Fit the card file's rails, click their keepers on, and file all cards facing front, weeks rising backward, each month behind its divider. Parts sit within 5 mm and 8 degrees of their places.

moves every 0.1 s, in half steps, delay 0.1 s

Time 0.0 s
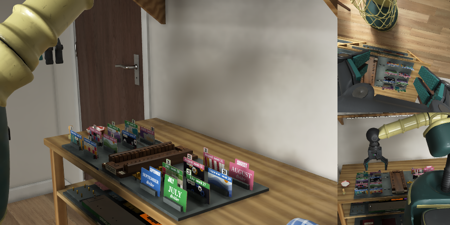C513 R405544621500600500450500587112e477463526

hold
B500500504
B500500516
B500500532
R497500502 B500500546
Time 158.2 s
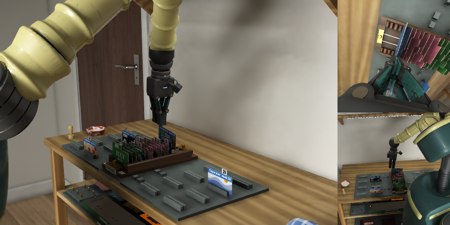C513 R490597640494599508418500443000e499465540

R502514496
R499514498496500498500
R497516502492500495500
R496524505490500492500
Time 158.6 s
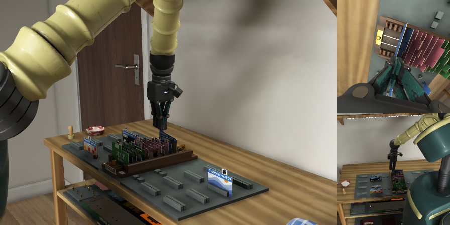C513 R490601639495600507418500443000e498467544

R494528506490500492500
R496524505491500494500
R499514503495500496500
R500506500
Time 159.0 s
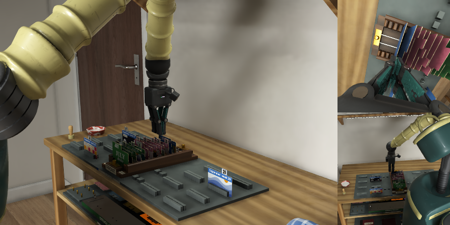C513 R489606641500600501418500443000e494468550

R499502498
hold
hold
R500500500
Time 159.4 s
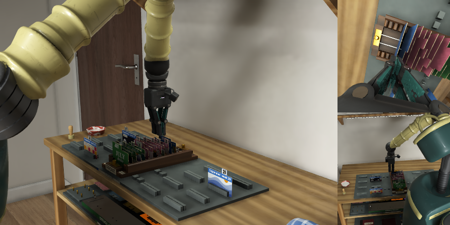C513 R489607641501600500418500443000e493468551

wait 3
R500500500500500500514
R500500500500500500507
hold
hold
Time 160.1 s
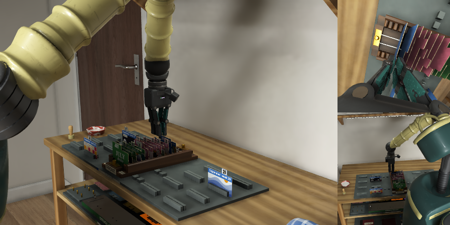C513 R490607641501600500418500443017e493468551

hold
hold
hold
hold
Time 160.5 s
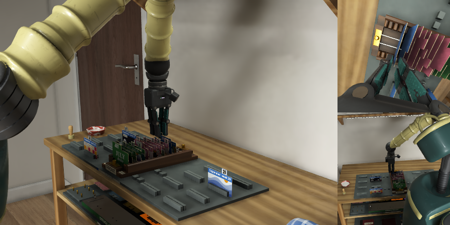C513 R490607641501600500418500443013e493468551

hold
R497486499
R497472502
R480464517
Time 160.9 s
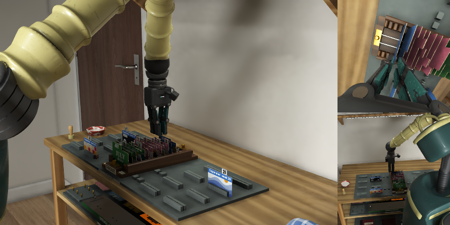C513 R489605641501600500418500443013e493467551

R459468536500500500511
R441482552
R430494561
R428502565e459518555
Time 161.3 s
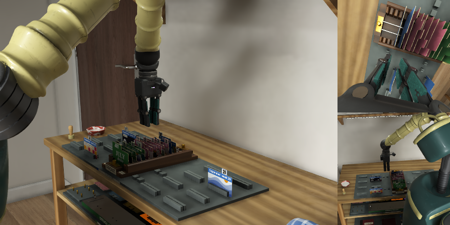C513 R479600650501600500418500442024e487465555

R427506563
R436512555501502502500
R446514546
R469514529
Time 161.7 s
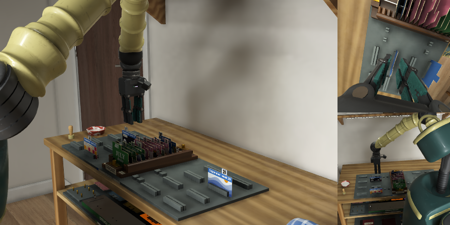C513 R464601663500600500418500443024e478470567

R486514511
R497508502
hold
hold
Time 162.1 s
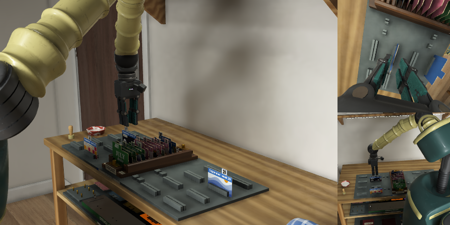C513 R461604666500600500418500443024e475472571

R500508500
R501518502
R501524502
R500524500
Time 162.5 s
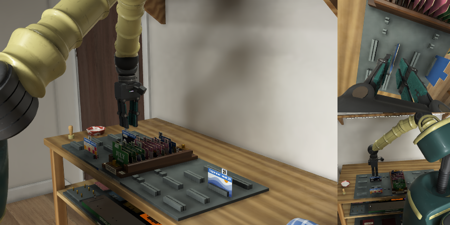C513 R461606666500600500418500443024e475473572

R500520500
R498514501
hold
R500502500
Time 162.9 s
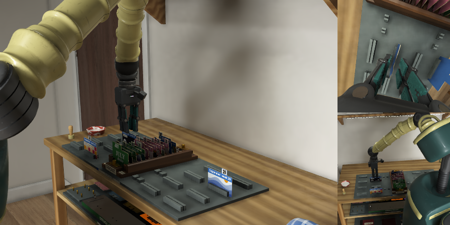C513 R461611666500600500418500443024e475476574

R500500500500498500476
hold
hold
hold
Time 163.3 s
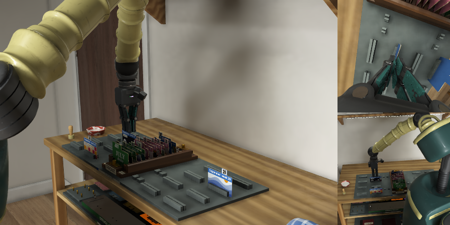C513 R461611666500600500418500443000e475476574

R500496500
R500478500
R500456500
R502434496e504468473
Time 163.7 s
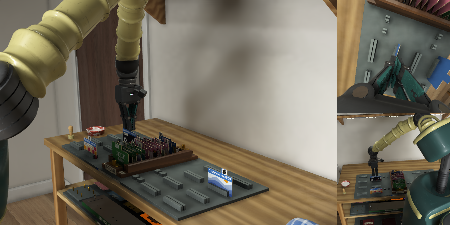C513 R461607666500600500418500443000e475475573

R510424489e510462463
R533432470e526462448
R556452447501500502500
R572464435505500504500
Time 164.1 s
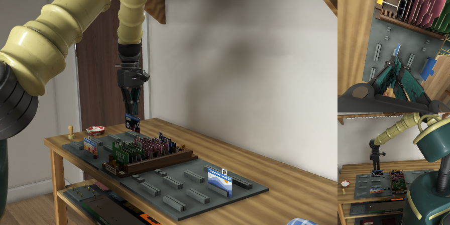C513 R467593661500600501418500443000e477467564

R577468432505500504500
R579470431502500503500
R577470432501500502500
R576470433504500502500e552486414
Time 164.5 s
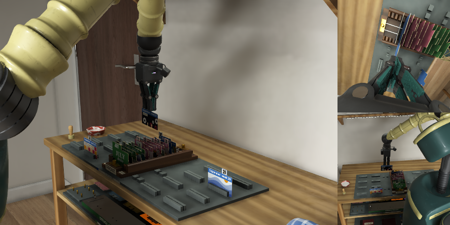C513 R486585644497600505418500443000e492459542

R572476435504500502500e552494417
R559504448
R540538465501500502500
R519566485501500502500
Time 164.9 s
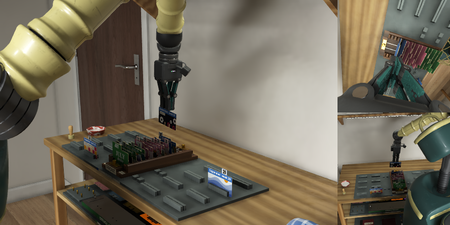C513 R499586633495600507418500443000e502460529

R508574495503500501500
R503556498
R499528498
R497508499
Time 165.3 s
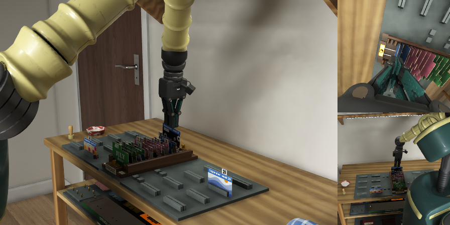C513 R500598632495599508418500443000e504465532

hold
hold
hold
R499510503
R499520503
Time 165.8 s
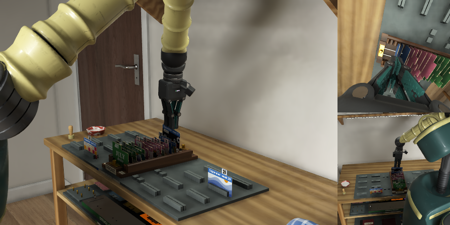C513 R500598632495599509418501443000e504465532

R502520499
R504514495
R501512497496500498500
R497514502492500495500
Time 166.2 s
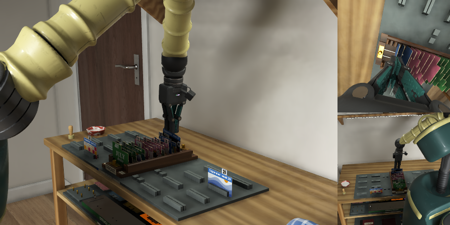C513 R501602632495599508418500443000e504467534

R495520508490500492500
R494522509490500492500e480508539
R494516506491500494500e486508530
R498510504e489504519
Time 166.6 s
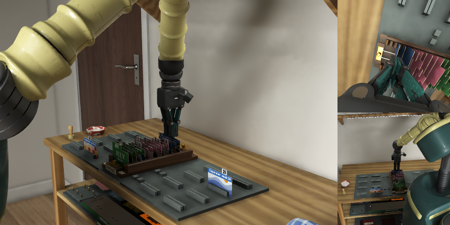C513 R500606633499600502418500443000e500468541

R498504501499500498500e494500509
hold
hold
hold
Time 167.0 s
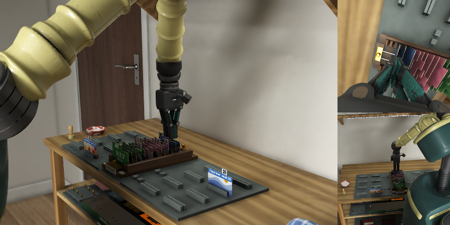C513 R500607633501600500418501443000e499468544

R498502501498500501514
R498502501498500501507
hold
hold
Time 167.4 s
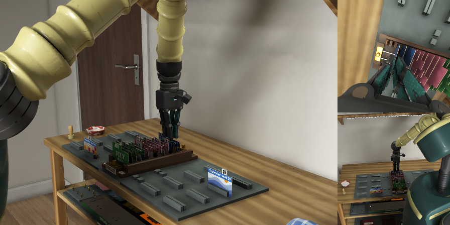C513 R499608633500600499418500443013e499468544

R500486500
R498466501
R479450501
R447442503
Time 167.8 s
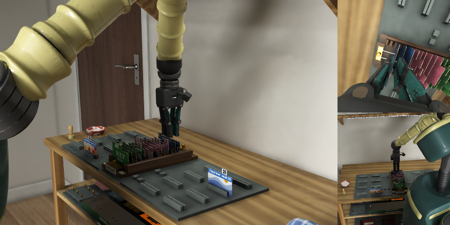C513 R499603633500600500418500443013e498465542

R419452507500500500511
R399476510
R393496511
R390508511e445484537
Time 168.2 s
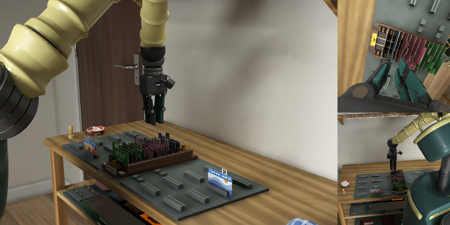C513 R483595635500600500418500443023e490458543

R390512511e447488539
R392514510e443490541
R390516511e441492542
R392518510e437496543
